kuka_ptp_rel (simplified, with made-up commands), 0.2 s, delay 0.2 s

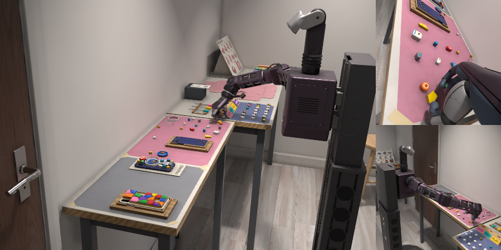R joints 68 76 -89 61 135 -61 -84, 445 -468 837, 0 1 -100, 63 78 0, 17, tips 14 18 90, 14 61 91, 5 36 62, -8 34 55, -17 33 50. Torso joints 629. Base. Camera 93 1423 1500, 25 -91 -34, -96 -27 3

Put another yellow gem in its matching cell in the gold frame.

PTP_REL {A1 -0.46, A2 -0.20, A3 0.06, A4 -0.40, A5 0.34, A6 0.13, A7 -0.49}
GRIP(17.4)
